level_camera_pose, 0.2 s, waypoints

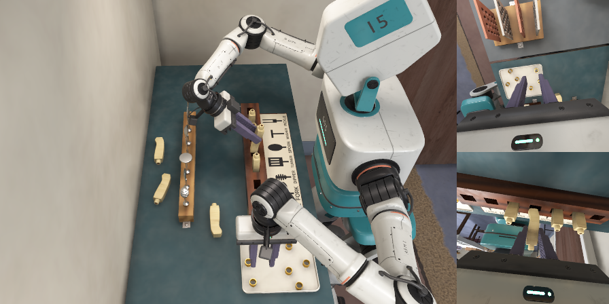R 88 967 918, 69 72 2, -3 0 100, 29. L 82 927 468, 0 100 0, -100 0 -3, 32. Base. Camera 1106, 0 75 66, 100 0 0
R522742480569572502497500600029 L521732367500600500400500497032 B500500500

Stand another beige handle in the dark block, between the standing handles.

R523744480569572505497496600019
